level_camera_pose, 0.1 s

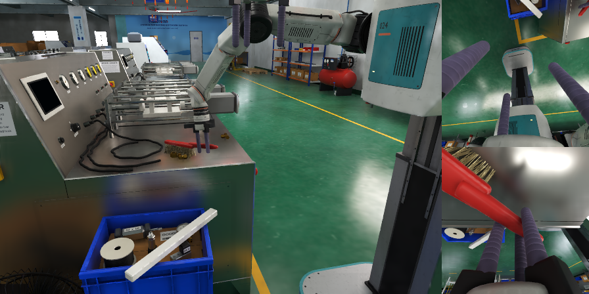R -72 441 1164, 9 99 -13, 47 8 88, 34. L 86 -2 779, 0 100 0, -20 0 98, 116. Camera 1252, 0 34 94, 100 1 0
R482610541509599487547508588034 L521500445500600500480500598116

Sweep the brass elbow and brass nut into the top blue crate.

R486610548511599487521510597024
